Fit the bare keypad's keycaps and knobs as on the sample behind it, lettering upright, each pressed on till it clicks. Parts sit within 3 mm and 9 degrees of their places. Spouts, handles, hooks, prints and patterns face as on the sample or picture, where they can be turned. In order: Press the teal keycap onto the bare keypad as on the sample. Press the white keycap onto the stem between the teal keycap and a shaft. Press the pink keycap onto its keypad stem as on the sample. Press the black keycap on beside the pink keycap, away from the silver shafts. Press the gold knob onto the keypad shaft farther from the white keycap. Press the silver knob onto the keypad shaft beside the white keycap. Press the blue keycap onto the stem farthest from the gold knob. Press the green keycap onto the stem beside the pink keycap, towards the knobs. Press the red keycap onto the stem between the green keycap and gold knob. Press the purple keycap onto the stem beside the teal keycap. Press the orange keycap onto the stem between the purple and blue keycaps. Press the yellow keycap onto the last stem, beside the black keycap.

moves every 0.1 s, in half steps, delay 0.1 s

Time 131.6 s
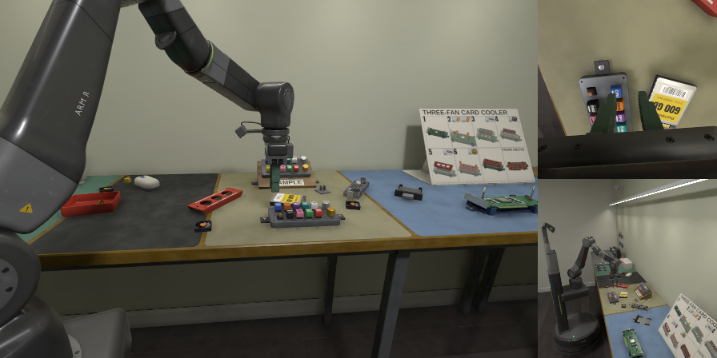C518 R506562422500600500493500600030e451457365

R405498545500502500500
R403500544
R403498544502502501500
R405498545502504501500
R405500545
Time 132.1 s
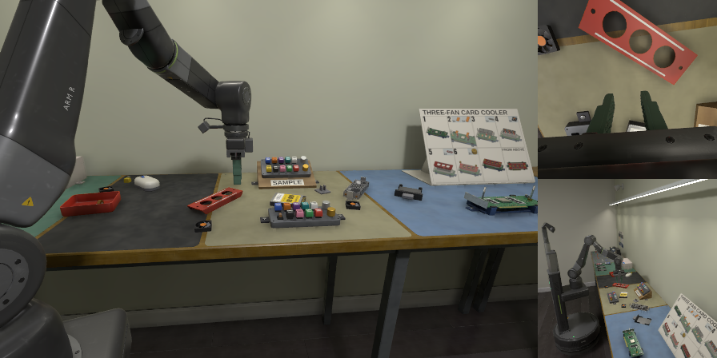C518 R480561435500600500495500600034e439455367

R405500545500502500500
R405498545500504500500
R405498545
R404498542502502501500
R404498542502502501500
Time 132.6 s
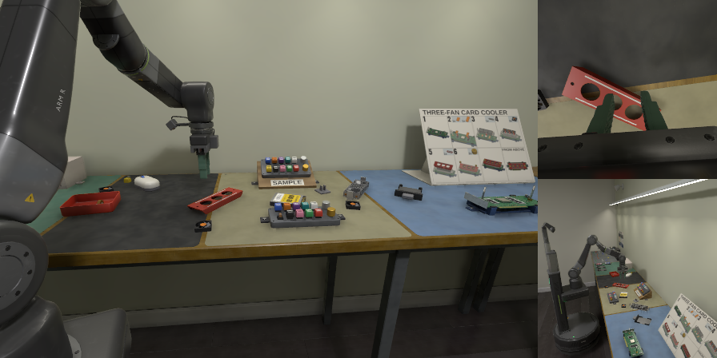C518 R453562448501600500498500600034e427456372

R405498545502504501500
R405498545
R404498542500502500500
R404498542500502500500
R405498545500502503500
